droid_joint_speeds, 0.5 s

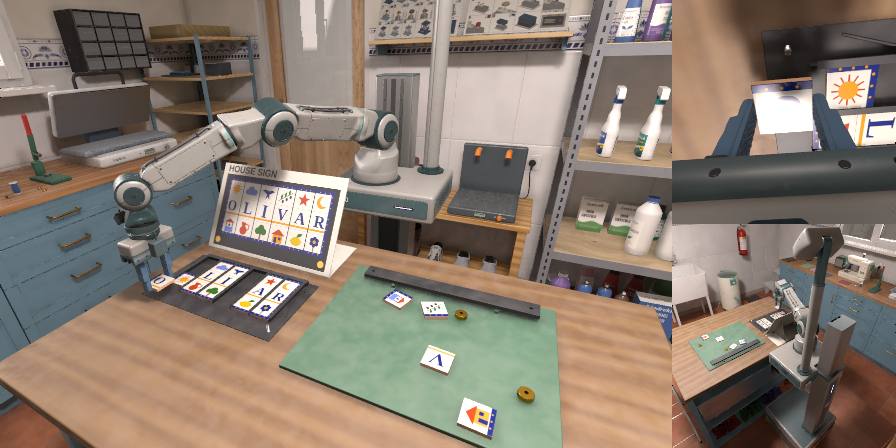R joints 20 73 -19 41 20 67 58, 699 -308 51, 0 0 -100, -100 1 0, 49. Torso joints 603. Base. Camera 1156 413 531, -80 -42 -43, -45 89 -3

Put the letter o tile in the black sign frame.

[0.01, 0.05, 0.01, -0.03, 0.00, -0.02, 0.00, 0.65, 0.000, 0.000, 0.000, 0.000]
